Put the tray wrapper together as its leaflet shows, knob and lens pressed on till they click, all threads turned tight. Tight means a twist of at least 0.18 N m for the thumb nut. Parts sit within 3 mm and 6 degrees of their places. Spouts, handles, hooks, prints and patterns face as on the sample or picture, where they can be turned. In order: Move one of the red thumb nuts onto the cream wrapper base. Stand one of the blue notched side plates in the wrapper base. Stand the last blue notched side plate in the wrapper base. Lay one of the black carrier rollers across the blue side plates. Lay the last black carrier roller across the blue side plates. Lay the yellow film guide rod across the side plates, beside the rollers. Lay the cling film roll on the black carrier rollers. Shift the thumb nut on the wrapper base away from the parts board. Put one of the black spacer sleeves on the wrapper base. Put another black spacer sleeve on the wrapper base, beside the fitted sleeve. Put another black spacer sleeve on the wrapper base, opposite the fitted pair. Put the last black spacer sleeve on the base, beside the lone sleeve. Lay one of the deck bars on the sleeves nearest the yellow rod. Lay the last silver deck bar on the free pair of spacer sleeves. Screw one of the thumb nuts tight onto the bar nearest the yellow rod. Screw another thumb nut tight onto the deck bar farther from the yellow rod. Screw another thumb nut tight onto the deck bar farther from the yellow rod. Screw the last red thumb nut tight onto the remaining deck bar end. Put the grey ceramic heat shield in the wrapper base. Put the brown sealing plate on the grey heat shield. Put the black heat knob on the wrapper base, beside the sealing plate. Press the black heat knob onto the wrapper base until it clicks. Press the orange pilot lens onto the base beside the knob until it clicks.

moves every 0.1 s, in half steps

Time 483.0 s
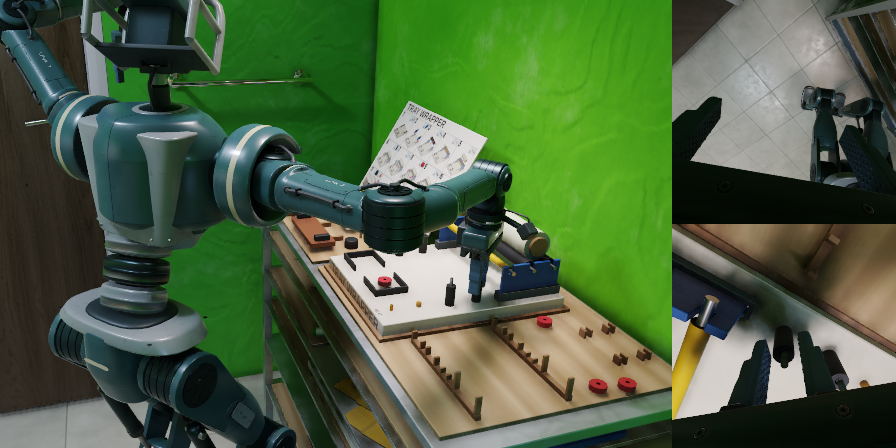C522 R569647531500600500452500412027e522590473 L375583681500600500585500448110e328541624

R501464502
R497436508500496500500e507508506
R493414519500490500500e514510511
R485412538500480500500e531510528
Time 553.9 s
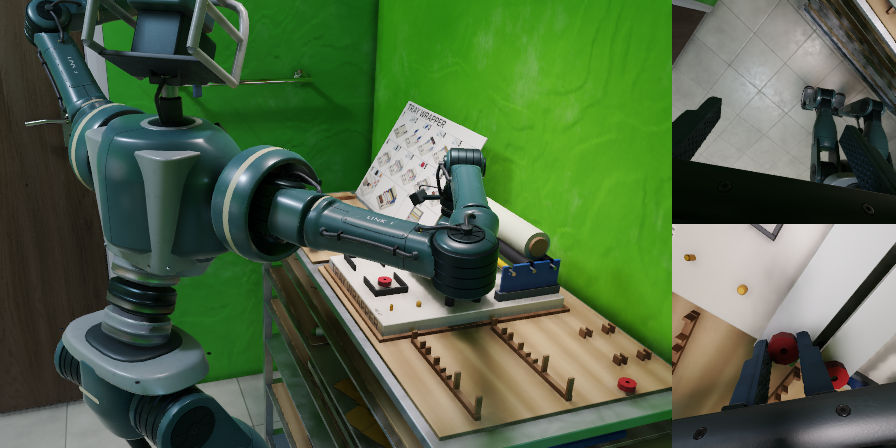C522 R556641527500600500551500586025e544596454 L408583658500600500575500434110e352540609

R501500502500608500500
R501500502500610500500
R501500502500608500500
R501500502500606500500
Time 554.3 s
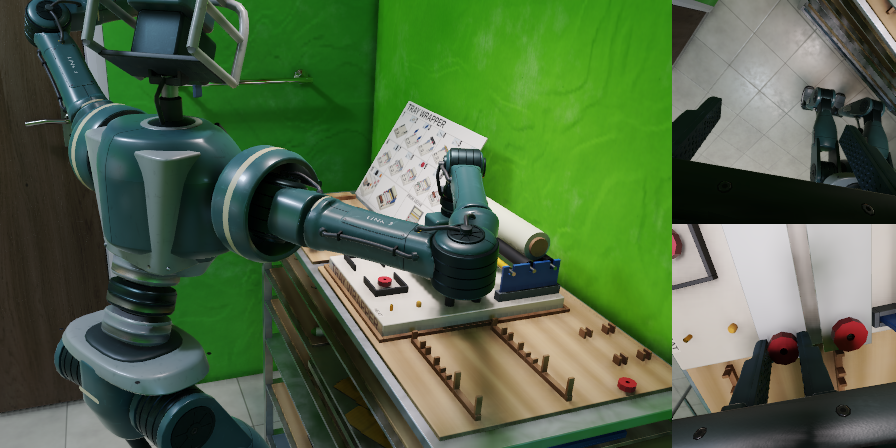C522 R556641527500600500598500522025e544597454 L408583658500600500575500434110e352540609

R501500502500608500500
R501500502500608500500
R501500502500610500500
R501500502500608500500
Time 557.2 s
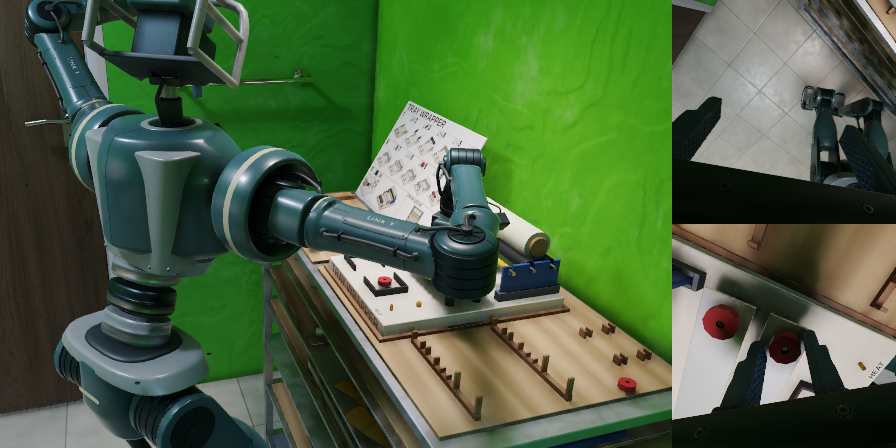C522 R556641527500600500453500412035e544597454 L408583658500600500575500434110e352541609

R502500499500392500500
R500500500500392500500
R500500500500394500500e498492496 Le502500499
R500500500502394499500
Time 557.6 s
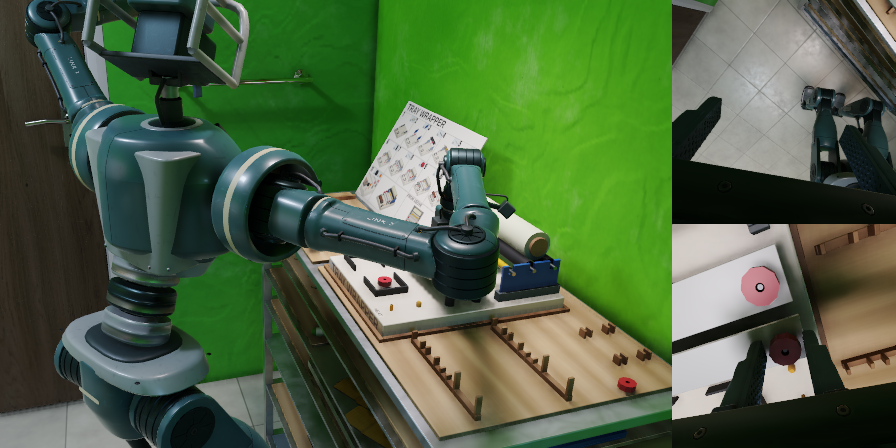C522 R556641527500600499532499405035e544596454 L408583658500600500575500434110e352541609

R500498500502392499500
R497500499500392500500
R500500500500392500500
R500500500500392500500
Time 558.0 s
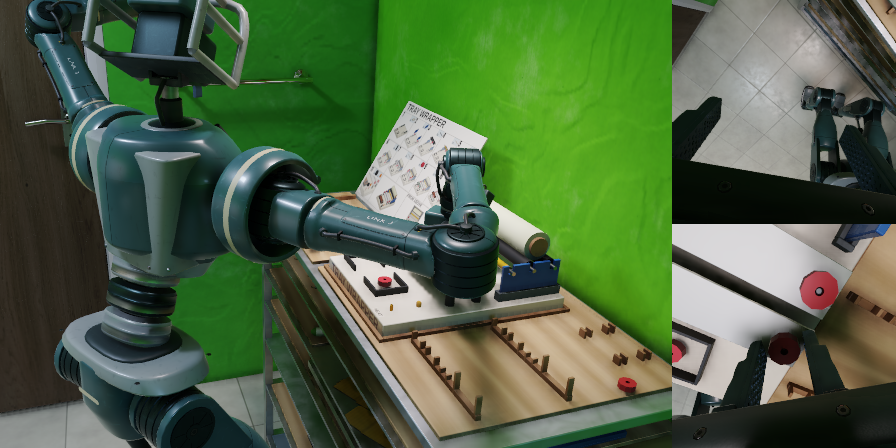C522 R556641527500600500590500457035e544596454 L408583658500600500575500434110e352541609

R500500500500392500500
R500500500500394500500
R500500500500394500500
R500500500500392500500
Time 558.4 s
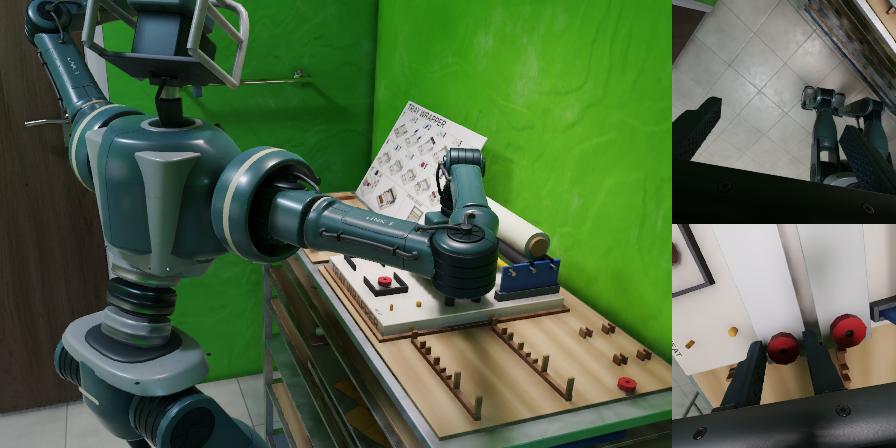C522 R556641527500600500594500535035e544596454 L408583658500600500575500434110e352541609

R500500500500392500500
R500500500500392500500
R500500500500392500500
R500500500500394500500
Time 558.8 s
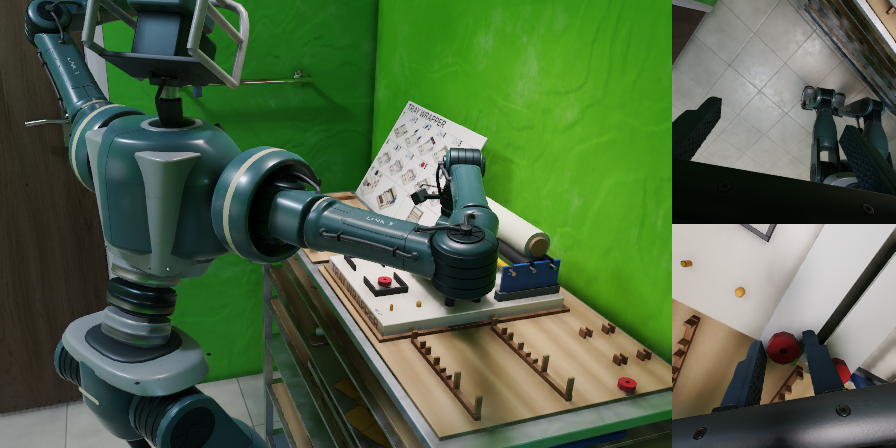C522 R556641527500600500538500592035e544597454 L408583658500600500575500434110e352541609

R500500500500394500500
R500500500500392500500
R500500500500392500500
R500500500500392500500
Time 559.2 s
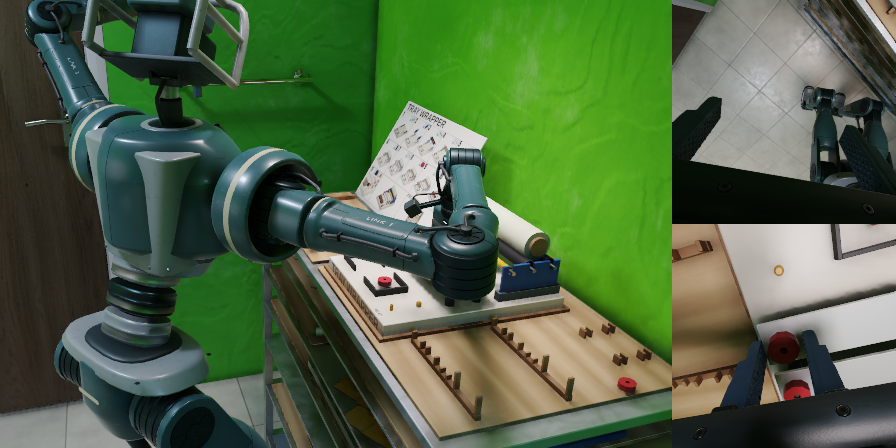C522 R556641527500600500470500595035e544597454 L408583658500600500575500434110e352541609

R500500500500392500500
R500500500500398500500
R500500500500436500500e503496501
hold
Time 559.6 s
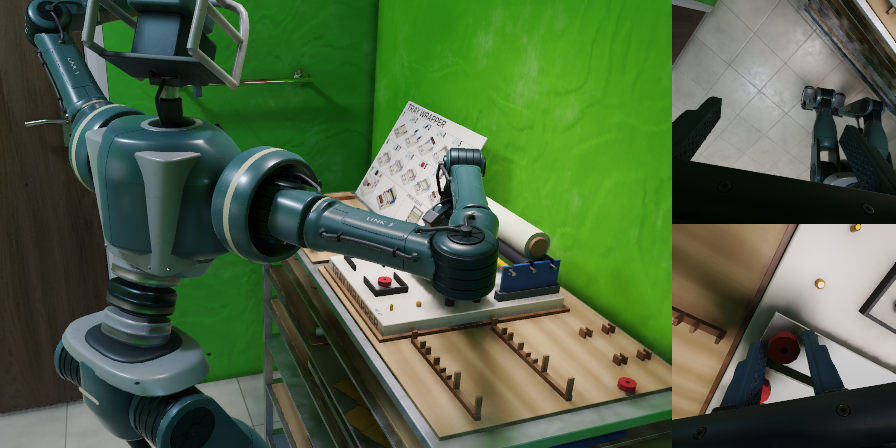C522 R556641527500600500413500549035e544597454 L408583658500600500575500434110e352540609

hold
R500502500500500500480
hold
R500500500
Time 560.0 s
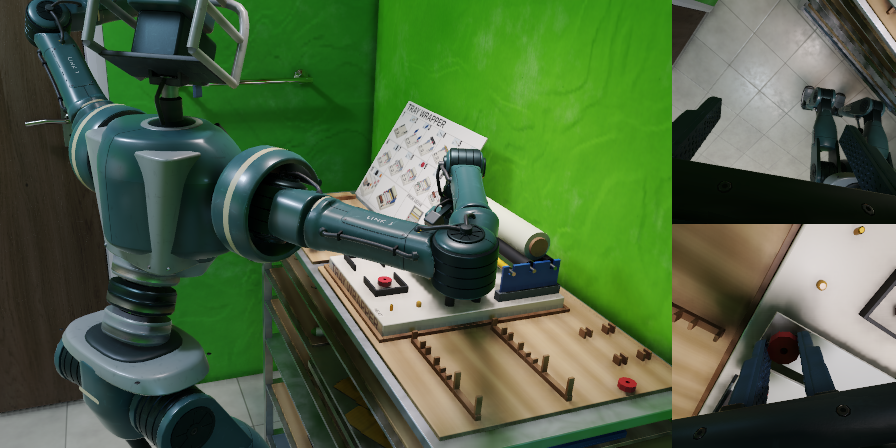C522 R556641527500600500411500546026e544596454 L408583658500600500575500434110e352540609

hold
R500500500500508500500
R500500500500546500500
R500500500500586500500
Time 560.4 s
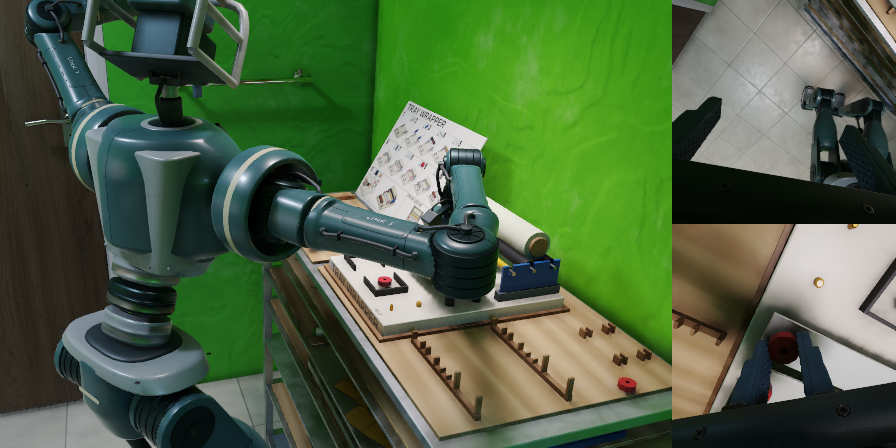C522 R556641527500600500414500552025e544596454 L408583658500600500575500434110e352540609

R500500500500602500500
R500500500500606500500
R500500500500608500500
R500500500500608500500
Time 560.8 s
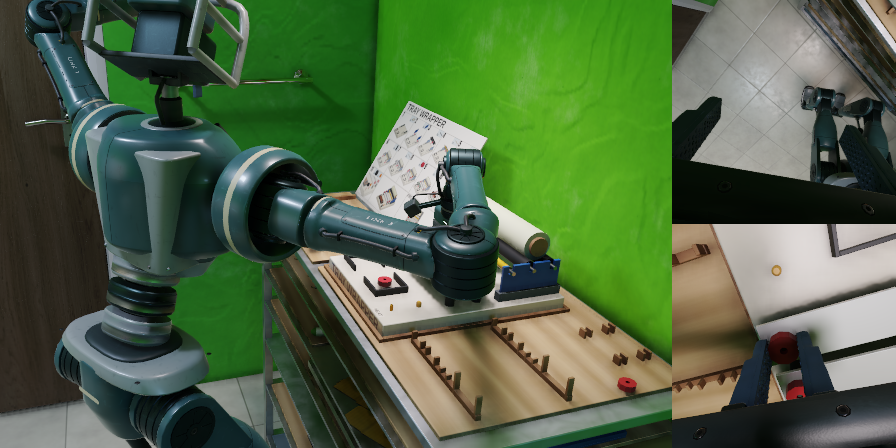C522 R556641527500600500484500599025e544597454 L408583658500600500575500434110e352540609

R500498500500608500500
R500498500500608500500
R501498502500608500500
R501498502500608500500
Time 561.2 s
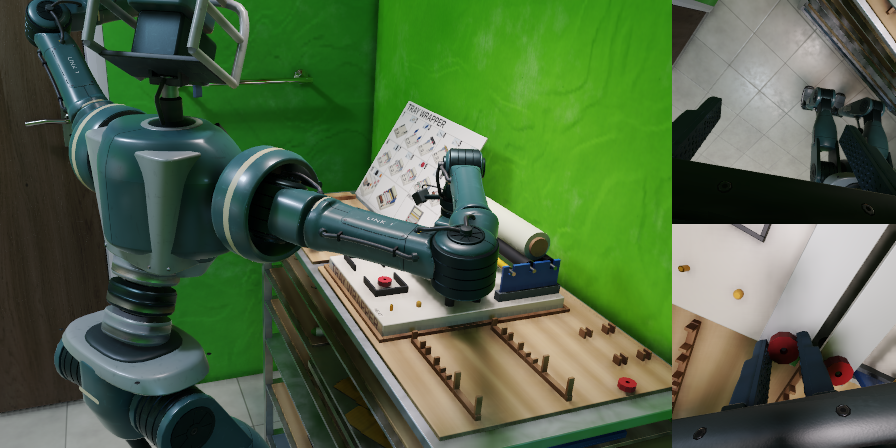C522 R556641527500600500560500580025e544597454 L408583658500600500575500434110e352540609

R501498502500608500500e501494502 Le500502500
R501498502500608500500
R501498502500608500500
R501498502500608500500
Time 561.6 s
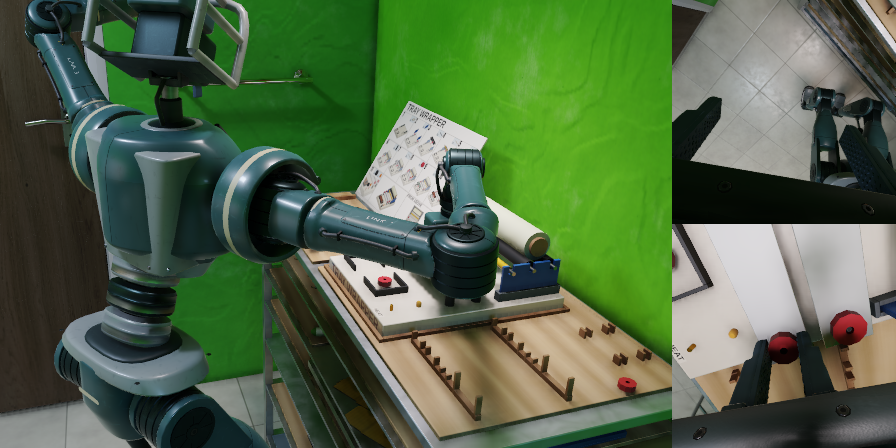C522 R556641527500600500599500512025e544596454 L408583658500600500575500434110e352541609

R501498502500608500500
R501498502500608500500
R501498502500608500500
R501498502500610500500
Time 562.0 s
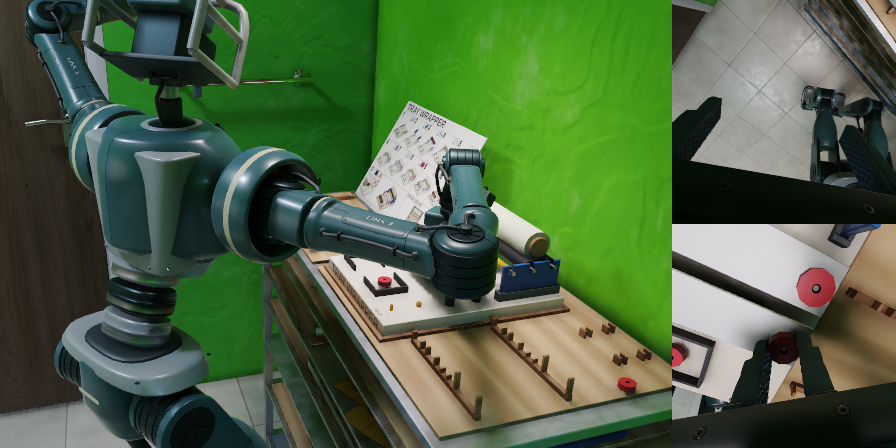C522 R556641527500600500577500436025e544596454 L408583658500600500575500434110e352541609

R501498502500608500500
R501498502500608500500
R503498501500608500500
R503498501500608500500
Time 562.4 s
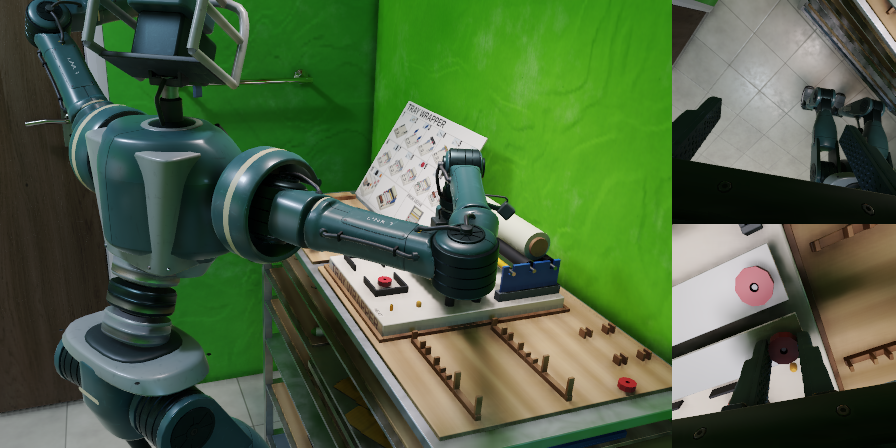C522 R556641527500600499507500400025e544597454 L408583658500600500575500434110e352541609

R503498501500608500500
R503498501500608500500
R503498501500608500500
R503498501500608500500
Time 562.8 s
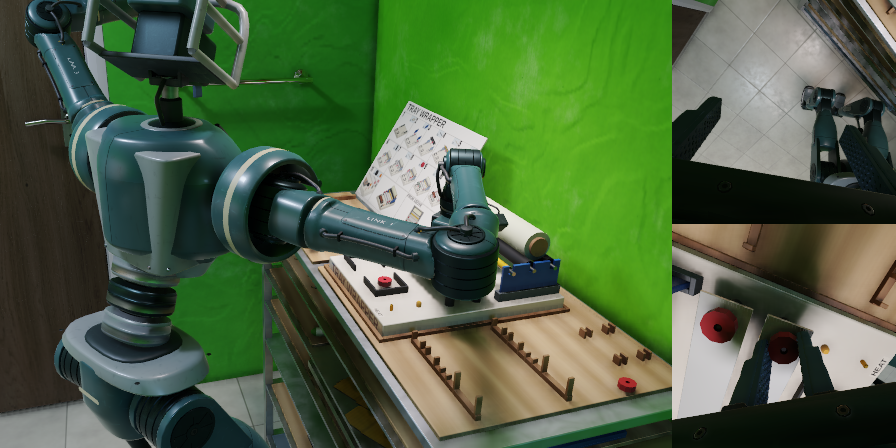C522 R556641527499600500433499426025e544597454 L408583658500600500575500434110e352541609

R503498501499608498500
R502498499499600498510e502494499
R502498499500564500500
hold
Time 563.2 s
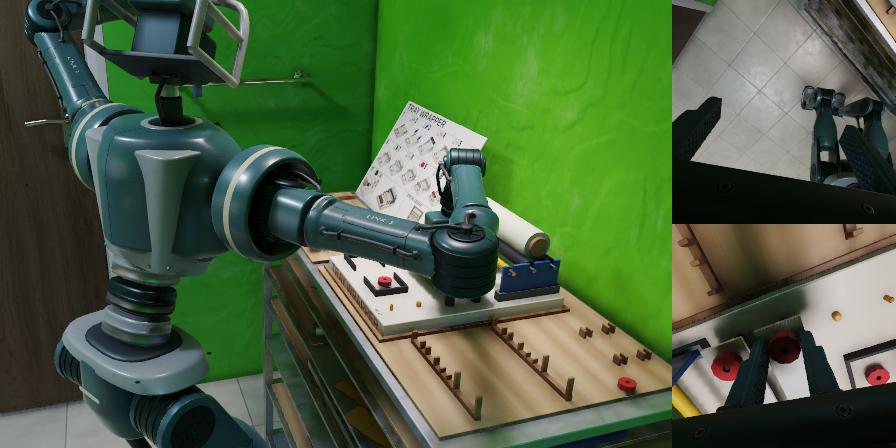C522 R556641527500600500401500484035e544596454 L408583658500600500575500434110e352540609

hold
hold
hold
R500500500500456500500
R500500500500410500500
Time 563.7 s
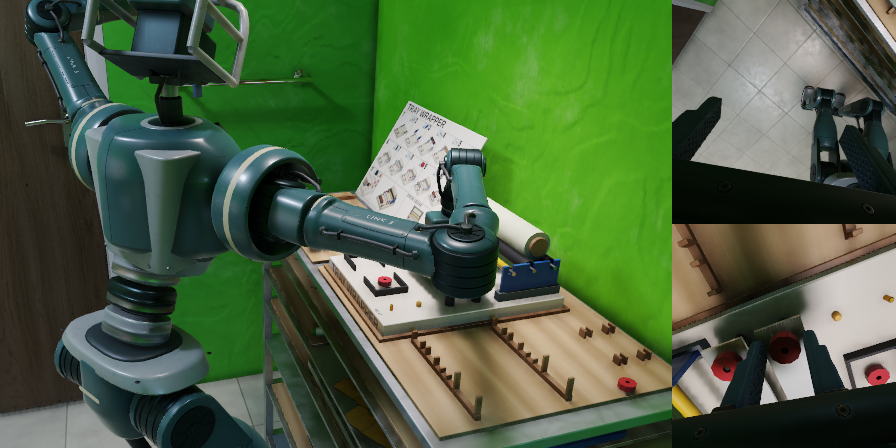C522 R556641527500600500404500473035e544596454 L408583658500600500575500434110e352540609

R500500500500394500500
R500500500500394500500
R500500500500394500500
R500500500500390500500
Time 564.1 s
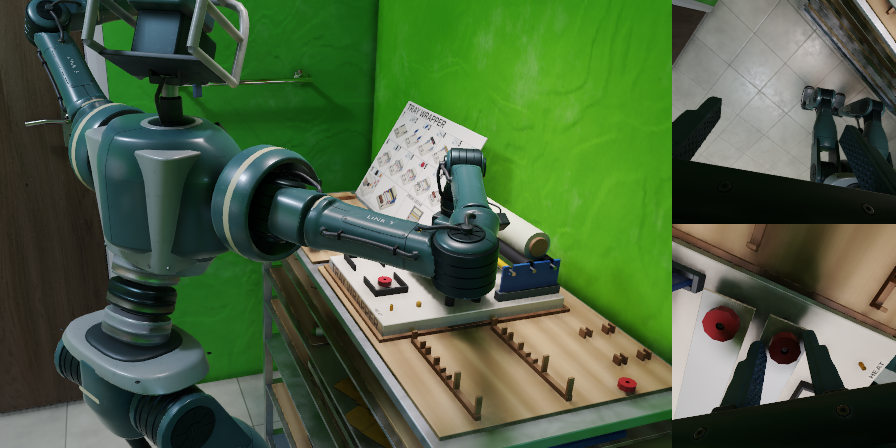C522 R556641527500600500443499418035e544596454 L408583658500600500575500434110e352540609

R500500500502392499500
R500500500502392499500
R500500500500392500500
R500500500500394500500
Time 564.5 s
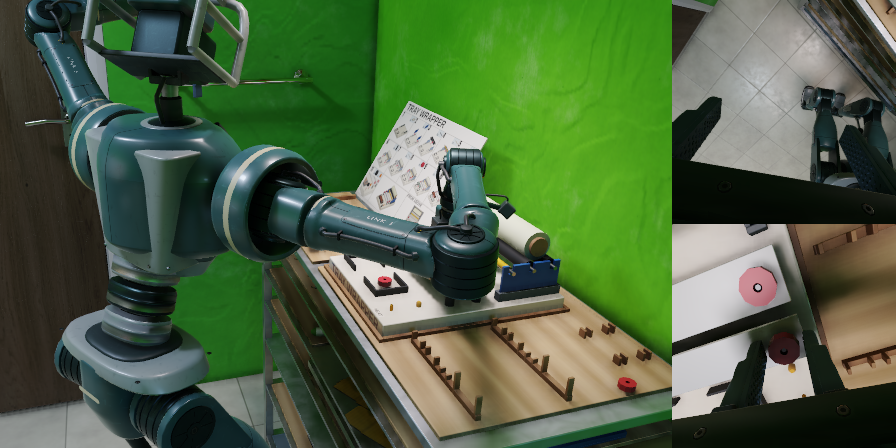C522 R556641527500600500530500405035e544597454 L408583658500600500575500434110e352540609

R500500500500392500500
R500500500500392500500
R500500500500392500500
R500500500500392500500
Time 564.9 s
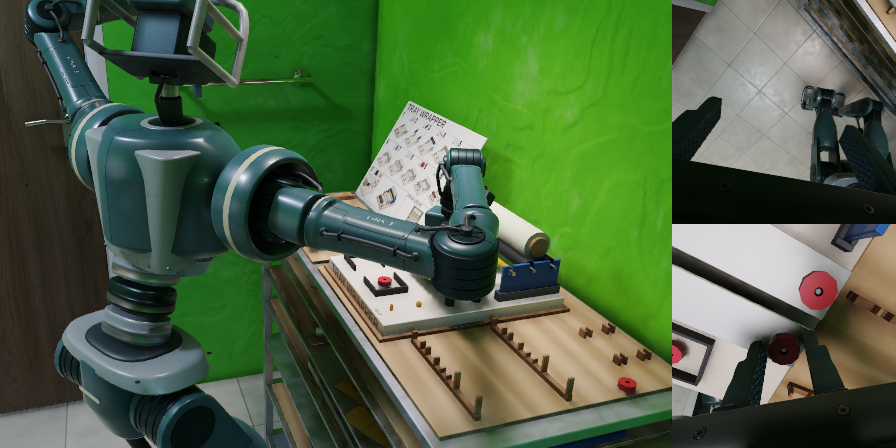C522 R556641527500600500590500456035e544597454 L408583658500600500575500434110e352540609

R500500500500392500500
R500500500500394500500e499492498 Le500502500
R500500500500392500500
R500498500500392500500
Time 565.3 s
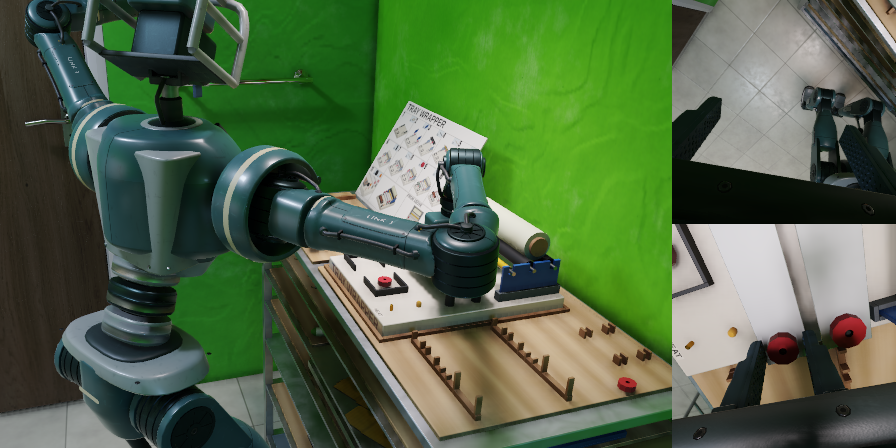C522 R556641527500600500594500535035e544596454 L408583658500600500575500434110e352540609

R500500500500392500500
R500500500501392502500
R500500500500394500500
R500500500500394500500
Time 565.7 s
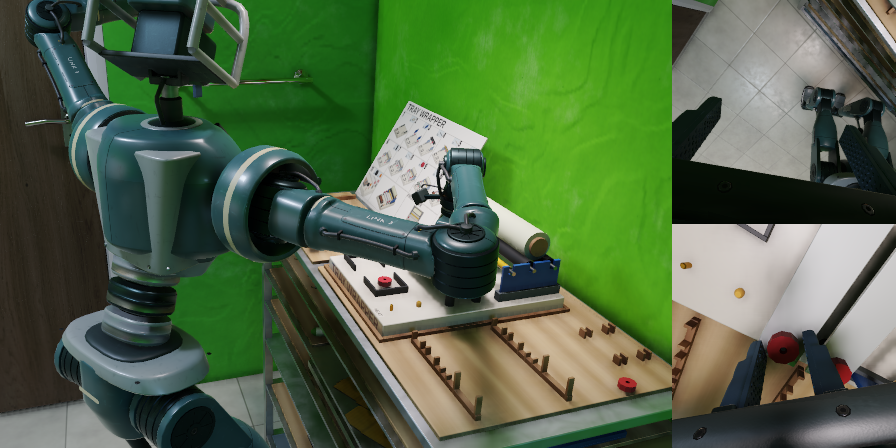C522 R556641527500600500540500592035e544596454 L408583658500600500575500434110e352540609

R500500500500392500500
R500500500500392500500
R500500500500392500500
R500500500500392500500
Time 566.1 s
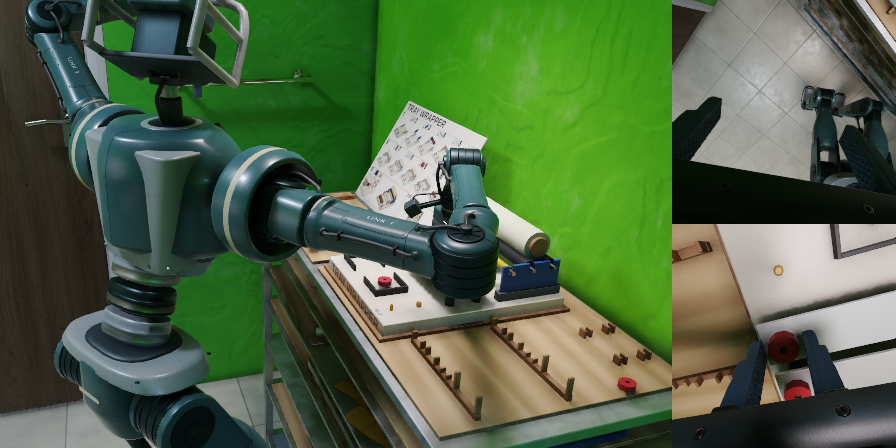C522 R556641527500600500471500596035e544596454 L408583658500600500575500434110e352540609

R500500500500392500500
R500500500500400500500
R500500500500438500500
R500500500500478500500
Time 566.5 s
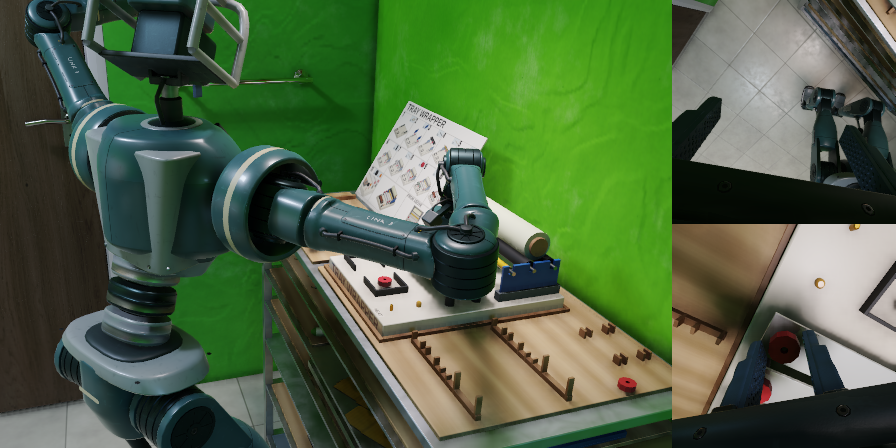C522 R556641527500600500412500548035e544597454 L408583658500600500575500434110e352540609

R500500500500496500500
R500500500500500500480
hold
hold
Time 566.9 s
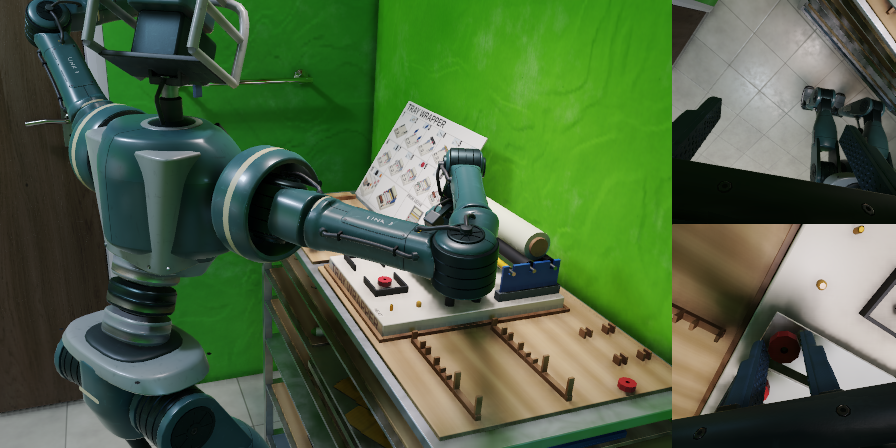C522 R556641527500600500412500547027e544597454 L408583658500600500575500434110e352540609

hold
hold
hold
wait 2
R500500500500546500500
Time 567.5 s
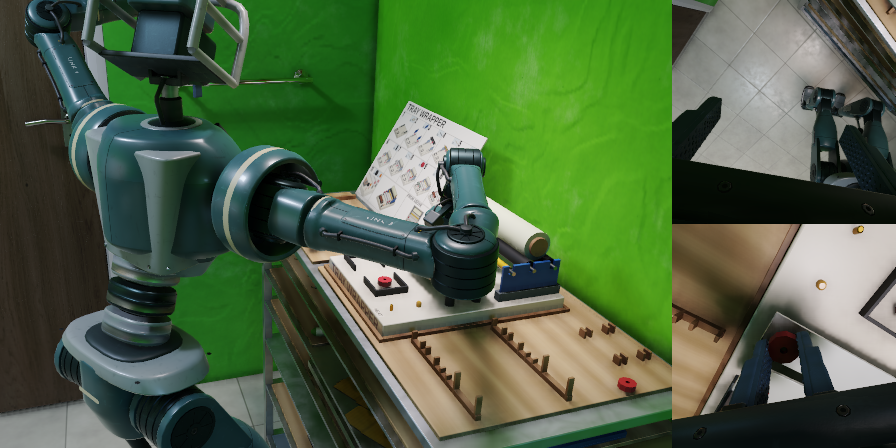C522 R556641527500600500412500547025e544597454 L408583658500600500575500434110e352540609

R500500500500590500500
R500500500500606500500
R500500500500606500500
R500500500500606500500
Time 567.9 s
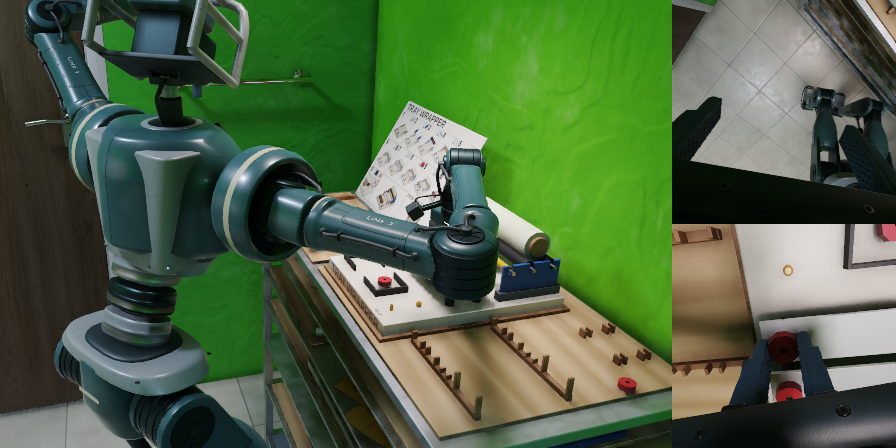C522 R556641527500600500465500594025e544597454 L408583658500600500575500434110e352540609

R500500500500608500500
R500500500500610500500
R500500500500608500500e501494502 Le500502500
R501500502500608500500
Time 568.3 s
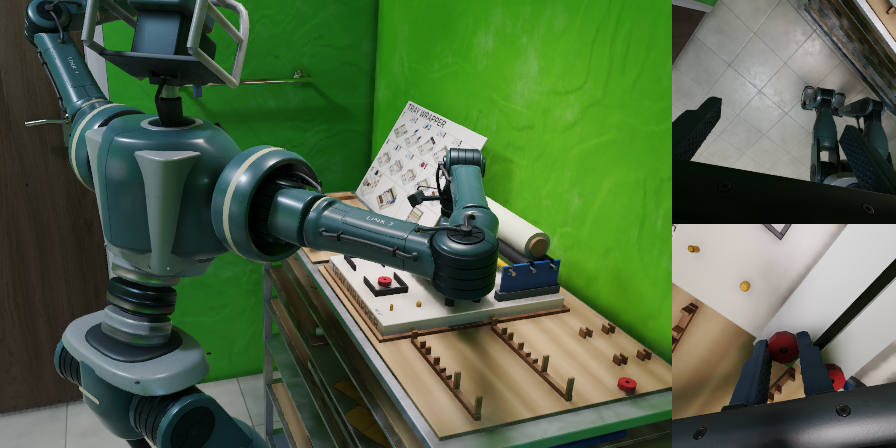C522 R556641527500600500544500590025e544596454 L408583658500600500575500434110e352541609

R501500502500608500500
R501500502500608500500
R501500502500608500500
R501500502500608500500
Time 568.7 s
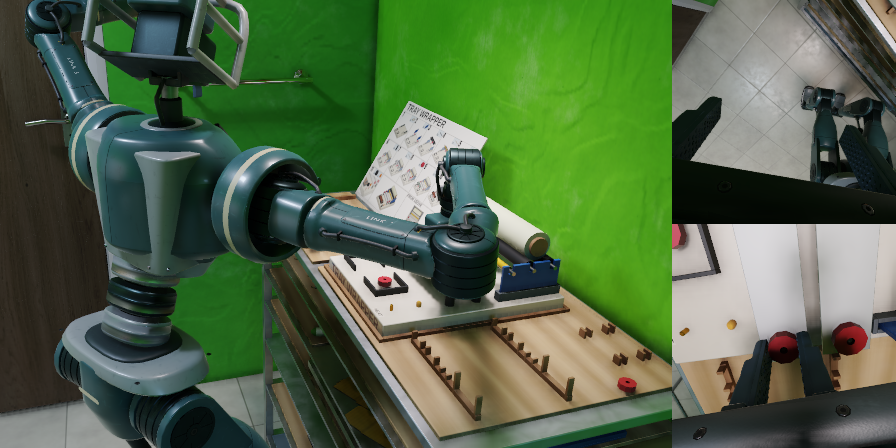C522 R556641527500600500595500530025e544596454 L408583658500600500575500434110e352541609

R501500502500608500500
R501500502500608500500
R501500502500608500500
R501500502500608500500
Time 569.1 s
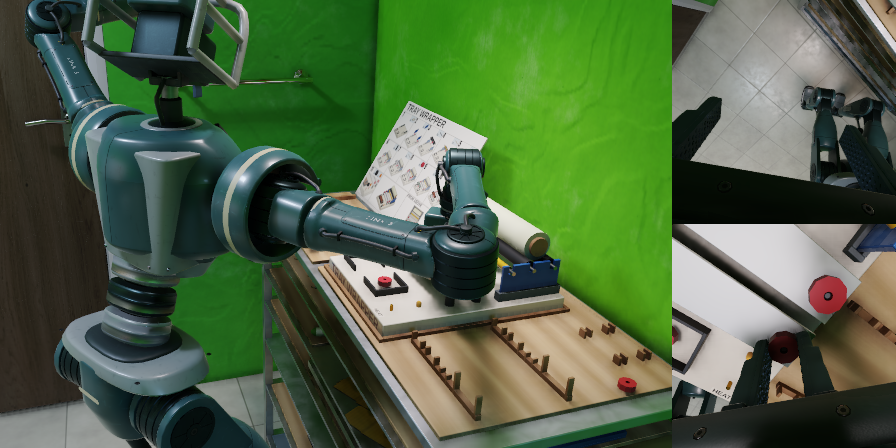C522 R556641527500600500592500461025e544596454 L408583658500600500575500434110e352541609

R501500502500604500500
R501500502500584500500
R501500502500562500500
R501500502500550500500
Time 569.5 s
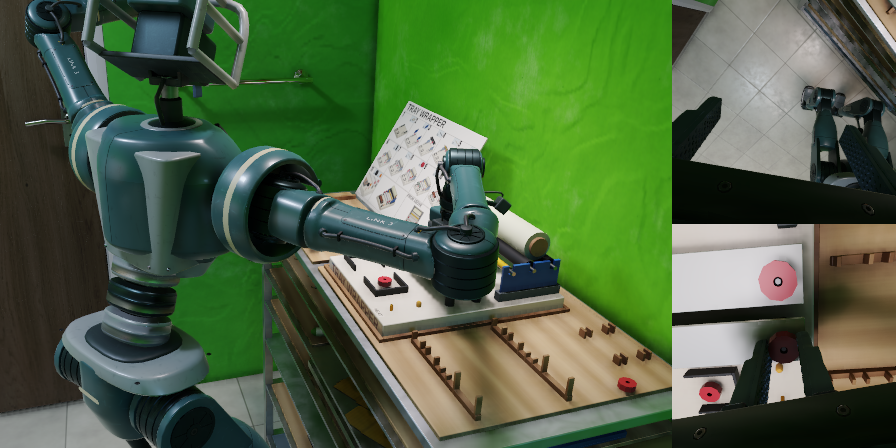C522 R556641527500600500542500409025e544597454 L408583658500600500575500434110e352541609

R501498502500548500500
R501498502500550500500
R503498501500548500500
R503498501500548500500
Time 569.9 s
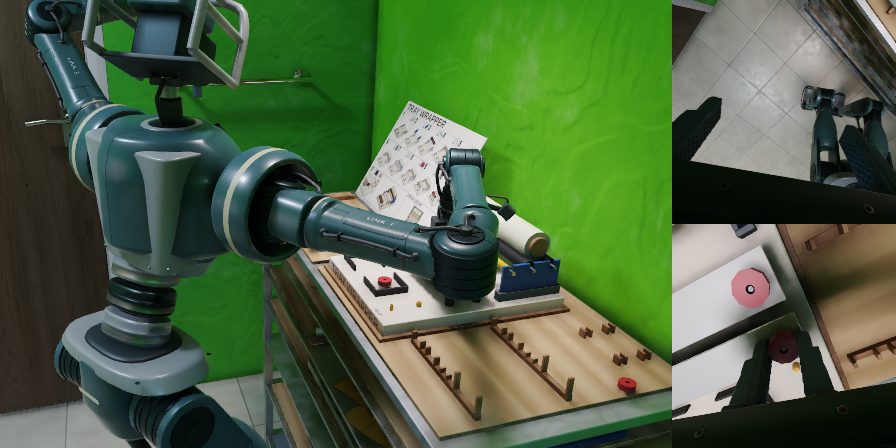C522 R556641527500600500511500401025e544597454 L408583658500600500575500434110e352541609

R503498501500550500500
R503498501500550500500
R503498501500548500500
R503498501500548500500
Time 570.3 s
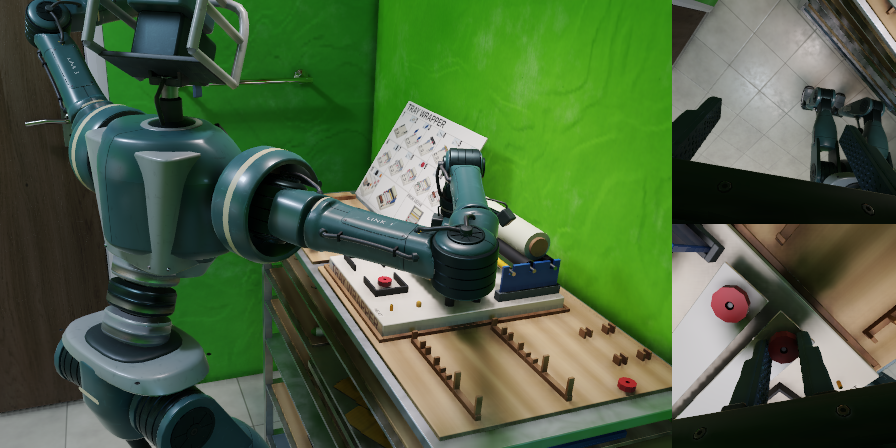C522 R556641527500600500470500405025e544597454 L408583658500600500575500434110e352541609

R503498501500548500500
R503498501500548500500e502494499
R503498501500550500500
R503498501500550500500
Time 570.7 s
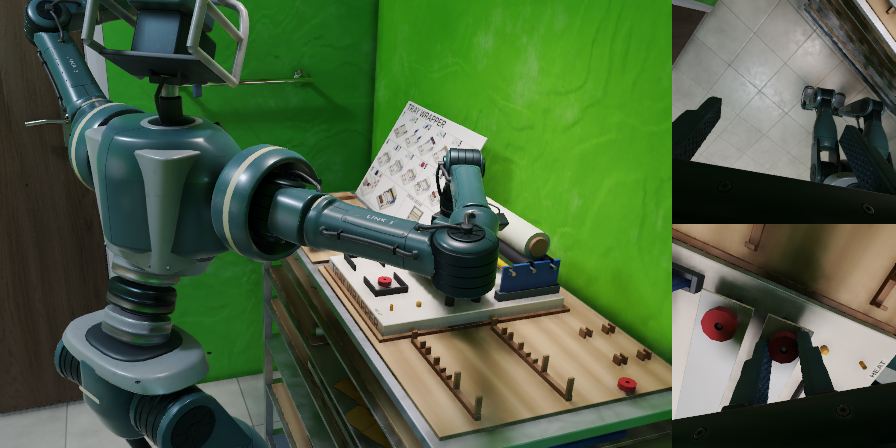C522 R556641527500600500442500418025e544596454 L408583658500600500575500434110e352540610

R503498501500550500500
R503498501500550500500
R502498499500548500500
R502498499500538500500
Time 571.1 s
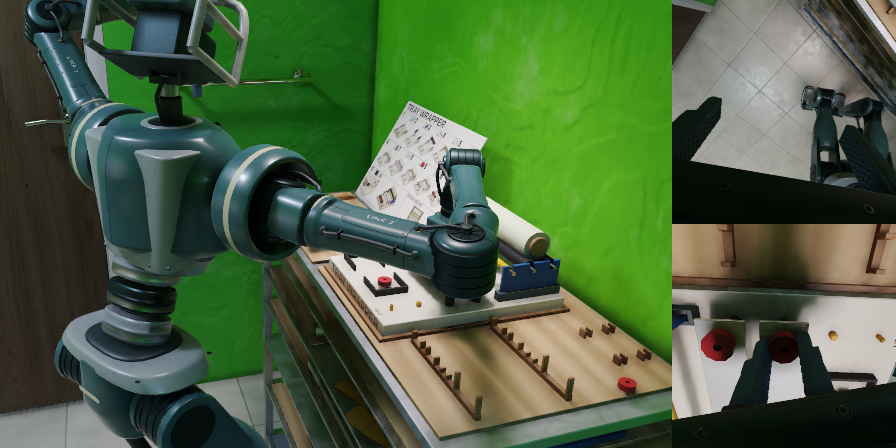C522 R556641527500600500415500447025e544596454 L408583658500600500575500434110e352540610

R500500500500492500500
hold
hold
hold
hold
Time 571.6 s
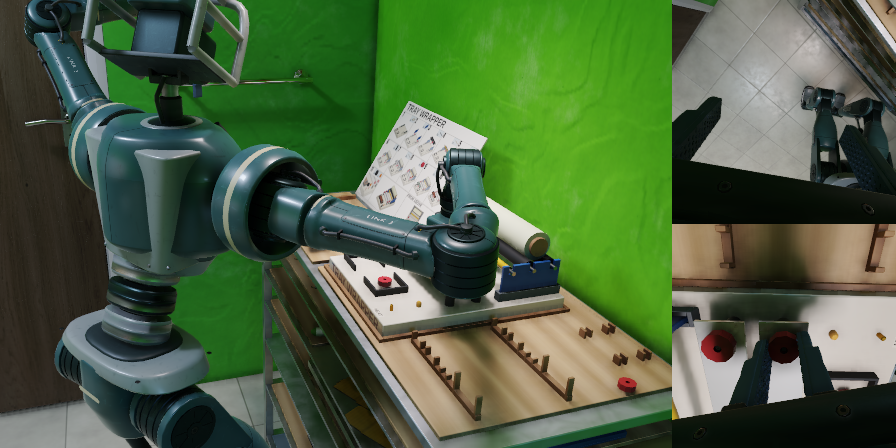C522 R556641527500600500416500445025e544596454 L408583658500600500575500434110e352540610

R500500500500498500512
hold
hold
hold
hold
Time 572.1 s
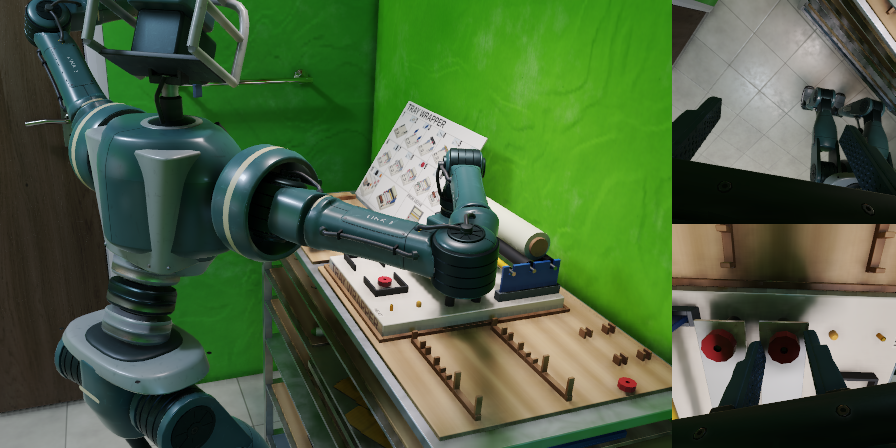C522 R556641527500600500417500445037e544596454 L408583658500600500575500434110e352540610

hold
R500486500
R504470498500498500500
R516460486500490500500
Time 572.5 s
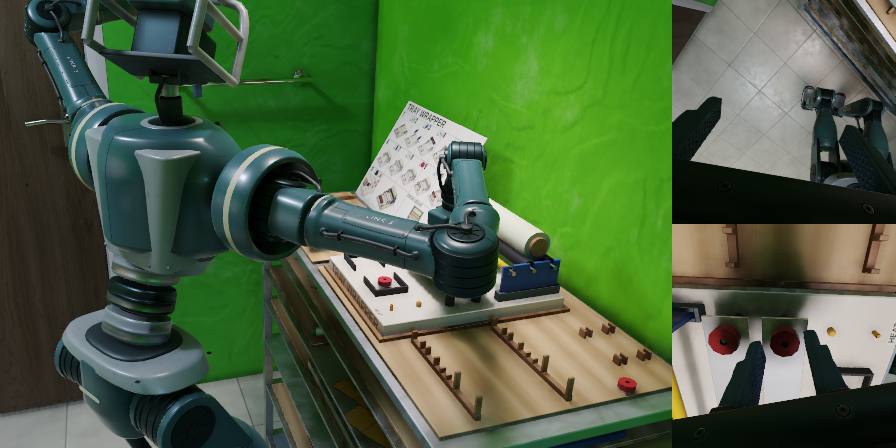C522 R556637527500600500418500443037e544596454 L408583658500600500575500434110e352540610

R530460475500478500500
R542476463500470500500
R552496456500466500503
R556510454500464500500
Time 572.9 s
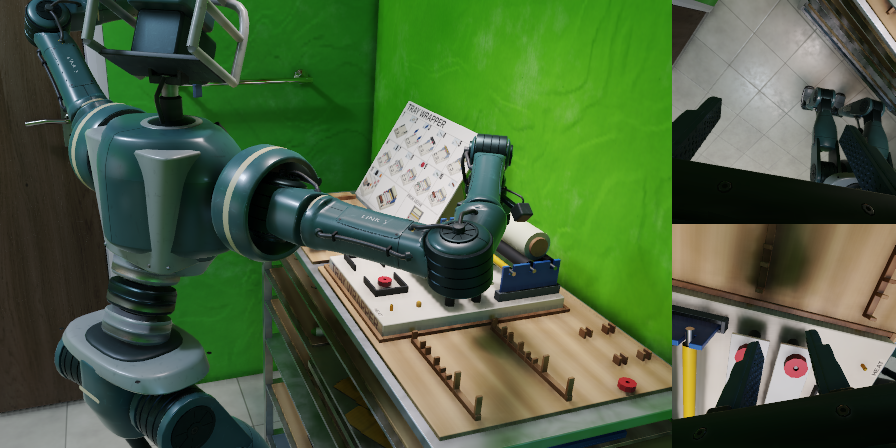C522 R566633518500600500432500426040e541594450 L408583658500600500575500434110e352540610

R556516454500464500500
R554518455499462498500
R553516453499462498500
R554516455500462500500
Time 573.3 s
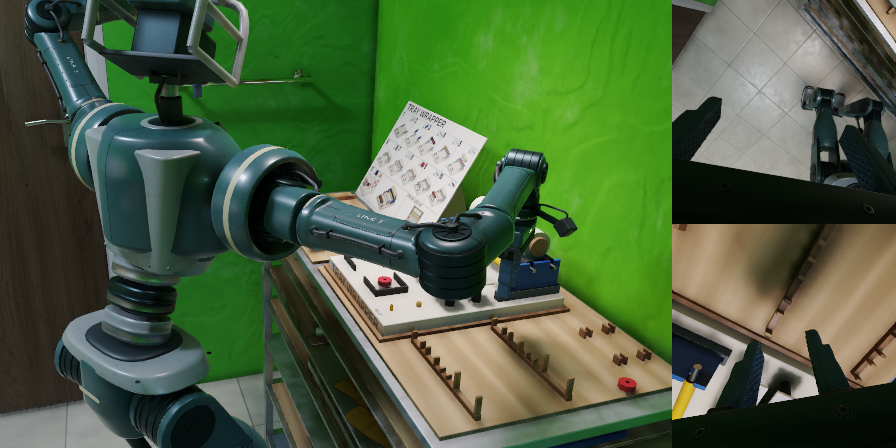C522 R578637508500600500455500410040e538593446 L408583658500600500575500434110e352540610

R554516455500462500500
R556518454499464498500
R556518454499464498500
R554516455500462500500
